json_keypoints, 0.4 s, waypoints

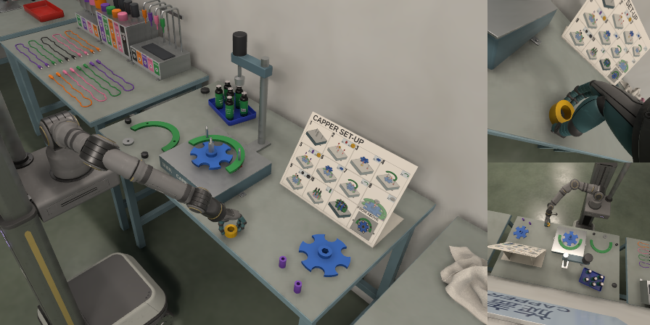R 352 -488 17, 0 0 -100, 94 -35 0, 41, tips 13 11 105, 20 64 105, 5 65 105. Base. Camera -267 -1204 1082, 53 56 -63, 73 -68 1
{"arm": {"points": [352.7, -489.0, 137.5, 323.7, -477.8, 17.6, 381.2, -499.0, 17.3], "thumb": [13.2, 10.9, 104.8], "index": [20.0, 64.4, 105.3], "middle": [5.2, 65.0, 105.3]}, "base": [0.0, 0.0, 0.000]}

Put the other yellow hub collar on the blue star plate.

{"arm": {"points": [352.8, -488.9, 137.6, 332.5, -480.9, 17.6, 372.6, -495.7, 17.5], "thumb": [13.6, 25.9, 102.0], "index": [19.2, 56.5, 104.0], "middle": [5.2, 56.9, 103.1]}, "base": [0.2, 0.0, 0.000]}
